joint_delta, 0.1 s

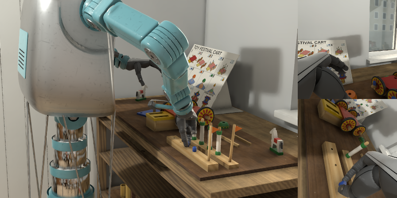R joints 54 78 -99 126 13 -29 46, 332 -274 811, 5 -7 -100, 76 64 0, 0, tips 15 35 124, 16 58 125, 7 43 69. L joints -13 34 11 115 84 -39 -5, 430 258 923, 26 -71 -65, -94 -4 -34, 89, tips 15 5 124, 21 -98 125, 4 -99 125. Torso joints 335. Base. Camera -366 -1599 1307, 38 90 -23, 92 -38 2

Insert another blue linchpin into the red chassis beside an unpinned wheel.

R501501500502503499498499t501511496i502489496m500500498 L500500500500500500500499t500500500i500499500m500499500 B500500500
